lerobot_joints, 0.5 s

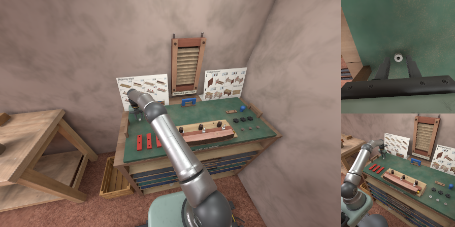R joints -21 65 2 46 -2 69 23, 698 264 56, 0 0 -100, -1 -100 0, 36. Torso joints 572. Base. Camera 14 135 718, 71 -14 -69, -19 -98 0
{"j1.pos": -20.9, "j2.pos": 65.4, "j3.pos": 2.3, "j4.pos": 46.1, "j5.pos": -2.2, "j6.pos": 68.6, "j7.pos": 23.1, "grip.pos": 33, "t1.pos": 572.3, "forward.pos": 0.0, "left.pos": 0.0, "turn_left.pos": 0.0}

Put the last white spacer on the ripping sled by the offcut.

{"j1.pos": -20.9, "j2.pos": 66.5, "j3.pos": 2.3, "j4.pos": 46.9, "j5.pos": -2.2, "j6.pos": 66.8, "j7.pos": 23.1, "grip.pos": 0, "t1.pos": 572.3, "forward.pos": 0.0, "left.pos": -0.1, "turn_left.pos": 0.0}
